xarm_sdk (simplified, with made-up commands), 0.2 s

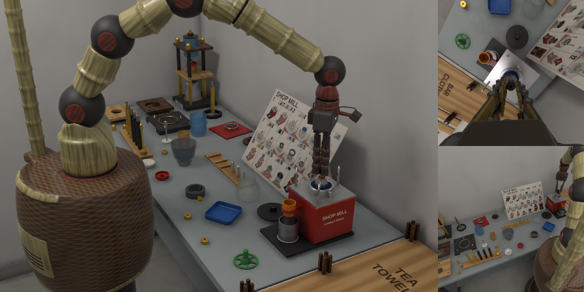R 452 -535 221, 0 1 -100, 94 34 0, 21. Camera -686 -1222 907, 65 62 -43, 69 -73 -2
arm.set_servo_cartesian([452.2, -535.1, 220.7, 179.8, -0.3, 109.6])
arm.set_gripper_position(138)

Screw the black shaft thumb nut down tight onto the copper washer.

arm.set_servo_cartesian([452.1, -535.5, 216.7, 179.9, 0.1, 109.6])
arm.set_gripper_position(108)
